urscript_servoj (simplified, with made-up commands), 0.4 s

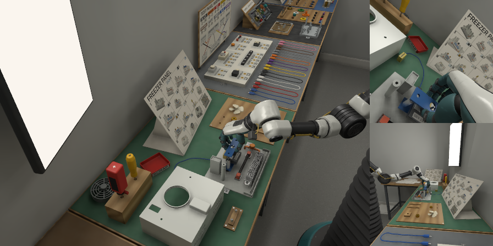R joints 31 3 74 -23 -77 42, 586 -326 97, 0 -1 -100, 72 -69 1, 25, tips 16 26 124, 21 65 126, 5 66 125, -13 64 121, -28 62 109. Torso joints 448. Base. Camera 994 415 927, -22 -73 -64, -95 32 -3
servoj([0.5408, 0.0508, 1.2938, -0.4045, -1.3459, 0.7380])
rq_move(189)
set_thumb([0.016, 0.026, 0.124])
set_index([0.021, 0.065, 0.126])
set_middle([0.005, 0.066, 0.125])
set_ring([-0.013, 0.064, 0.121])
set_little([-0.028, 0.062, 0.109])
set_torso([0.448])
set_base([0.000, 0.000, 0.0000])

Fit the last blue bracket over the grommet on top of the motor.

servoj([0.5357, 0.0454, 1.2864, -0.4214, -1.3361, 0.7336])
rq_move(229)
set_thumb([0.017, 0.046, 0.117])
set_index([0.021, 0.052, 0.122])
set_middle([0.005, 0.060, 0.123])
set_base([0.000, 0.000, -0.0005])
